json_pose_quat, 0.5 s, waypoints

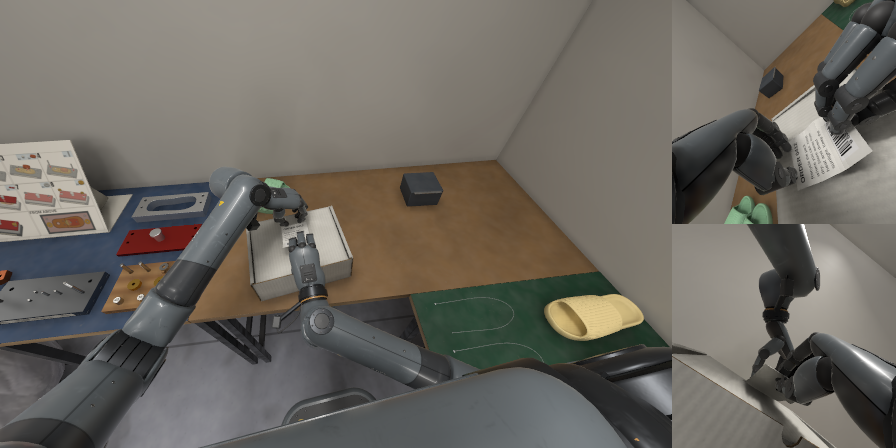R 500 6 957, 89 1 -46, 46 0 89, 0, tips 17 46 122, 24 56 124, 6 58 124, -13 51 119. L 599 14 947, 15 -1 -99, -28 96 -5, 23, tips 17 -27 123, 25 -66 124, 6 -67 124, -14 -67 121. Base. Head -12 50. Camera 125 -16 1476, 63 -13 -77, -21 -98 0
{"right": {"position": [0.500, 0.006, 0.957], "rotation": [0.365, 0.602, 0.607, 0.368], "gripper": 0.000, "thumb": [0.017, 0.046, 0.122], "index": [0.024, 0.056, 0.124], "middle": [0.006, 0.058, 0.124], "ring": [-0.013, 0.051, 0.119]}, "left": {"position": [0.599, 0.014, 0.947], "rotation": [0.075, -0.143, 0.987, -0.014], "gripper": 0.023, "thumb": [0.017, -0.027, 0.123], "index": [0.025, -0.066, 0.124], "middle": [0.006, -0.067, 0.124], "ring": [-0.014, -0.067, 0.121]}, "base": [0.000, 0.000, 0.000], "head": [-0.209, 0.874]}

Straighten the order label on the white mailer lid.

{"right": {"thumb": [0.021, 0.068, 0.110], "index": [0.023, 0.040, 0.117], "middle": [0.006, 0.048, 0.120]}, "left": {"position": [0.601, 0.015, 0.943], "rotation": [0.075, -0.144, 0.987, -0.014], "index": [0.025, -0.067, 0.124], "ring": [-0.015, -0.067, 0.121]}, "head": [-0.207, 0.872]}
